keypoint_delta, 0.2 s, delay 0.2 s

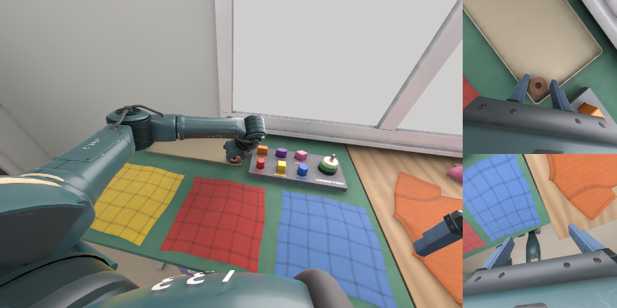R 357 289 83, 0 100 0, 91 0 -41, 110. L 11 443 498, -25 86 44, 87 0 49, 42. Base. Head 24 41. Camera 1254, 0 66 75, 100 0 0

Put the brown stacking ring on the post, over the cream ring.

L500507500500499500500499500 B500500500
